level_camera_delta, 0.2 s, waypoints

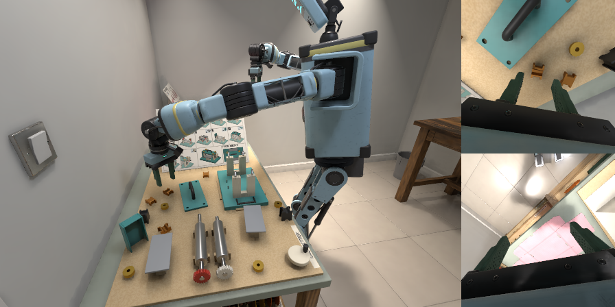R 145 215 1319, 0 100 0, -36 0 -93, 110. L -262 441 702, 1 100 0, -62 1 -79, 51. Base. Camera 1359, -1 43 90, 100 3 0

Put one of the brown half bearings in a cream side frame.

R500499500 L500508501500498501500 B500500500
